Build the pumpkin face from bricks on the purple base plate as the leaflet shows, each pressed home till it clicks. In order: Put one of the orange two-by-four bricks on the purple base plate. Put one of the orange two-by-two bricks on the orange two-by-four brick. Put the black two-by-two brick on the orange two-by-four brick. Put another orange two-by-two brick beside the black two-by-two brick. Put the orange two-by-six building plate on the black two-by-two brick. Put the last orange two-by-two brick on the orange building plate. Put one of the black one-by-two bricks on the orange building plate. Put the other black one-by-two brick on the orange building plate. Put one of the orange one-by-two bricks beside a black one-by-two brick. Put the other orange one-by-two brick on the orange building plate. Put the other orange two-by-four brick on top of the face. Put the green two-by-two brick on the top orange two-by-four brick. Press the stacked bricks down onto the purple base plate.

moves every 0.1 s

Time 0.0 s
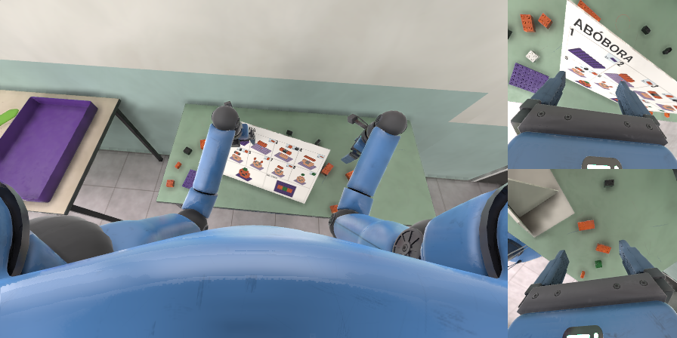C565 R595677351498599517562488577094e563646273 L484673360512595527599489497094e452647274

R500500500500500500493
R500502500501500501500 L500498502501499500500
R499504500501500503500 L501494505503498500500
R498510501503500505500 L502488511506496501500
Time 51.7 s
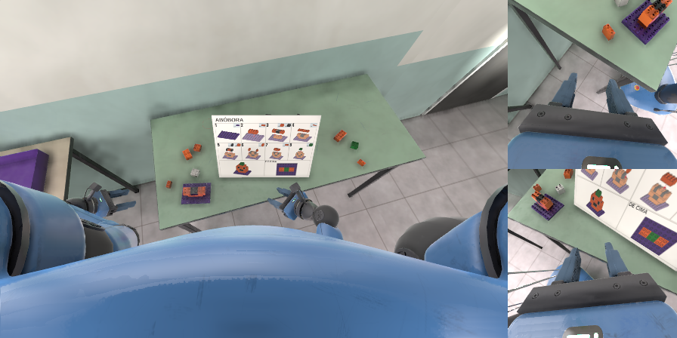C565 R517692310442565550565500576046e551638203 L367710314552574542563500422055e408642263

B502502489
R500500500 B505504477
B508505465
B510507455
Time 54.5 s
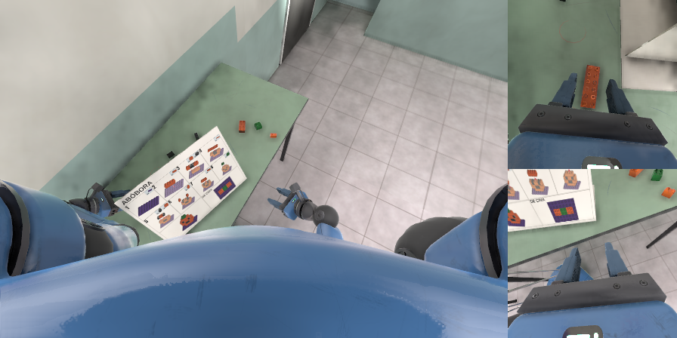C565 R517692310442565550565500576046e551638202 L368712314552574542563500422055e408642263

L505518505
L504516503
L503511502
L501506501
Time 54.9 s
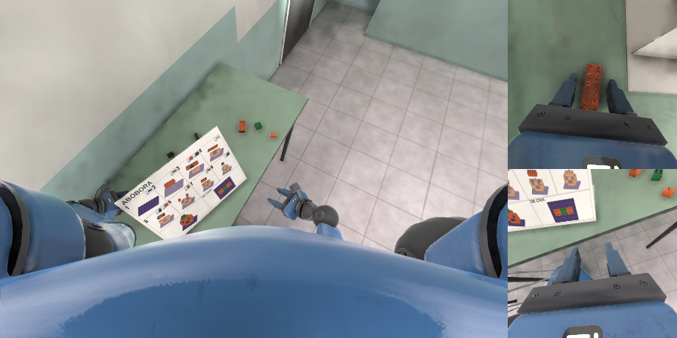C565 R517692310442565550565500576046e551638202 L370719316552574542563500422055e406641264

L500501500
hold
L500500500500499500460
L500500500500499500460
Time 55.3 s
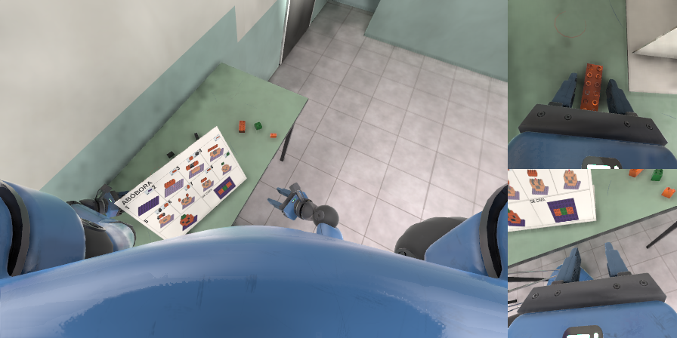C565 R517692310442565550565500576046e551638203 L369720316552574543563500423055e406641264

L500500500500500500460
hold
L500499500500500500460
L501499500500500500466
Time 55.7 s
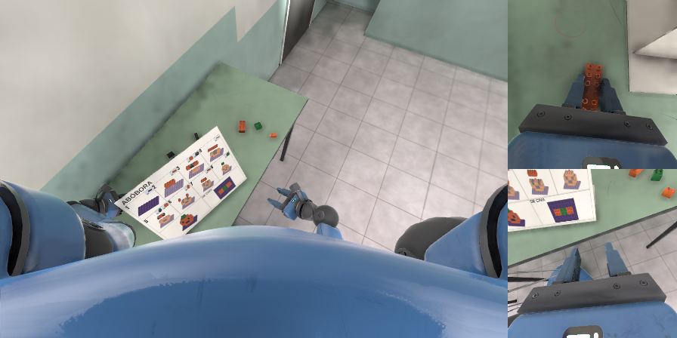C565 R517692310442565550565500576046e551638203 L369720316552574543563500423031e406641264

L501499500
L500495500
L499488500
L500476501500499500500
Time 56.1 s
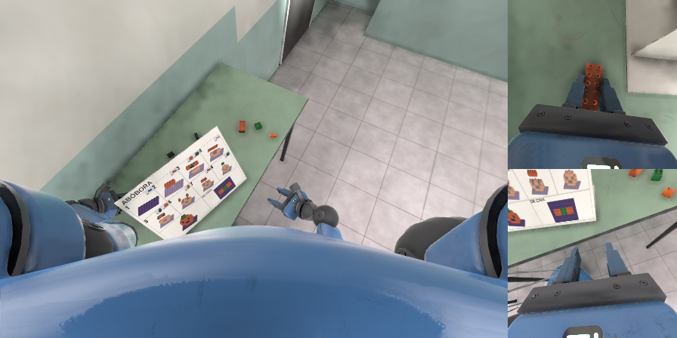C565 R517692310442565550565500576046e551638202 L369717316552574543563500423031e407642264

L501466504500497499500
L503459513502492498500
L504456521504487497500
L505455525505485497500
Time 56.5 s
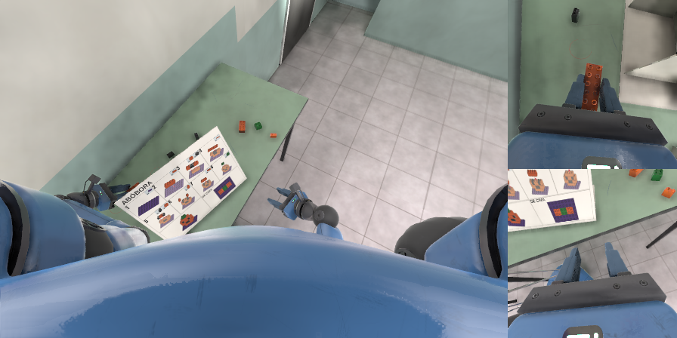C565 R517692310442565550565500576046e551638203 L370700321547572550572501431031e415645261

L505455527505483498500
L504455527505483498500
L505456528505483498500
L506462530505483498500
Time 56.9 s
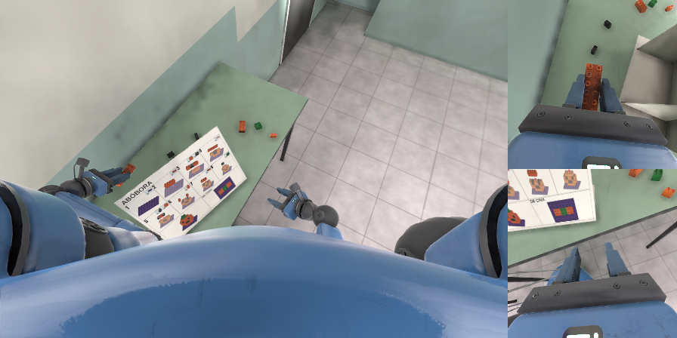C565 R517692310442565550565500576046e551638203 L372680333534568565587503451031e424648259

L508469533504483498500
L512478537503482498500
L515486539502482499500
L516496537501485499500
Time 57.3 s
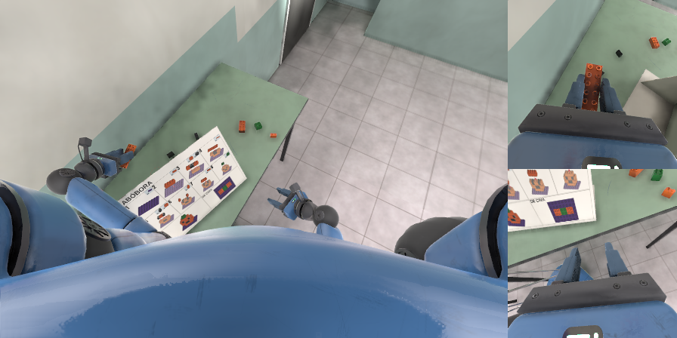C565 R517692310442565550565500576046e551638203 L378670349517564575597502476031e431649259

L515503533500488498500
L511505524500491499500
L506505514500495500500
L503503506500498500500
